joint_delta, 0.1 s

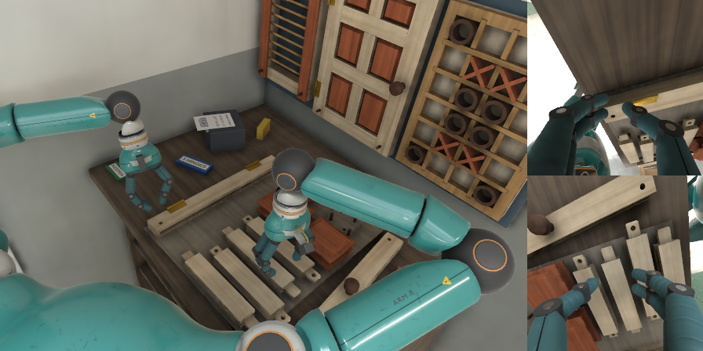R joints 126 85 -67 134 118 -95 -51, 348 -200 97, 0 -2 -100, -66 75 -1, 46, tips 0 -32 146, 12 31 147, -12 31 146. L joints 118 73 -74 105 -59 85 7, 459 136 63, -19 -27 -94, 61 -78 11, 18, tips 0 18 146, 12 -17 147, -12 -17 147. Torso joints 369. Base. Camera -155 -243 742, 75 14 -65, 24 -97 6

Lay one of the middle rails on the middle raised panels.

R524393504506503518551501t500500500i500501500m500500500 L499500500501500499500501t500500500i500500500m500500500 B500500500
